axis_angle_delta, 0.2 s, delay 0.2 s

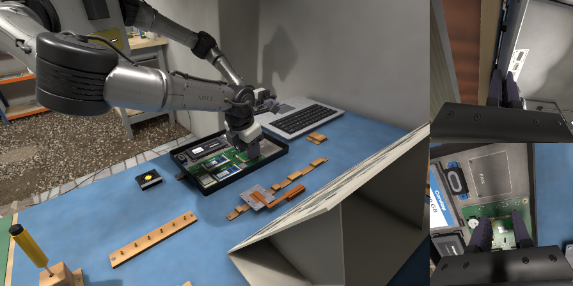R 587 -128 28, 18 21 -96, 75 -66 0, 34. L 639 231 12, 75 -66 0, 0 0 100, 5. Base. Camera 659 -672 406, -26 80 -54, 96 26 -7

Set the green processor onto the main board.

right position: 0.0 0.0 -0.4; gripper: 3.2
left position: 0.0 0.0 0.0; rotation: -0.02 -0.97 -0.23 0.2; gripper: 0.0
base: 0.0 0.0 0.0
